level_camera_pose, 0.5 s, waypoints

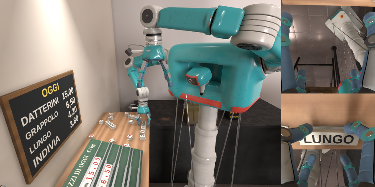R 1 534 1004, 0 100 0, 75 0 66, 67, tips 0 -40 123, 41 0 124, 0 40 123, -40 0 123. L 44 142 583, 0 100 0, -68 0 73, 126, tips 0 73 123, 73 0 123, 0 -73 123, -73 0 123. Base. Camera 573, -1 31 95, 100 4 0
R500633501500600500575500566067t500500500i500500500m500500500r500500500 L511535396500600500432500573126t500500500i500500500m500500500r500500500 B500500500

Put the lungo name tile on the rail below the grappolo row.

R500639501501600500576500565033t500519498i477500496m500478497r522500496
